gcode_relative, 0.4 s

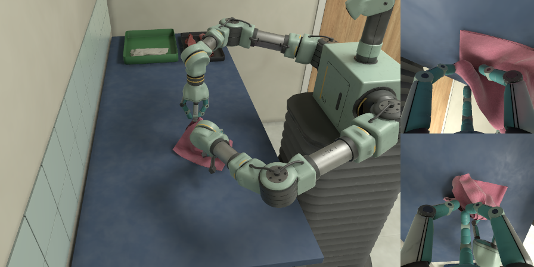R 541 -128 134, 0 0 -100, -81 59 0, 11, tips 0 -25 146, 8 0 142, -8 0 142. L 458 -42 46, -34 -58 -74, 89 6 -46, 50, tips 0 33 147, 29 -17 147, -28 -16 147. Base. Camera 660 934 874, -10 -79 -61, -99 13 0

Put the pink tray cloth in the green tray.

T1 G91 G1 X0.0 Y0.0 Z0.0 A0.0 B0.0 C0.0 S0.0
T2 G91 G1 X-1.9 Y-3.6 Z-3.3 A0.0 B0.0 C0.0 S50.7
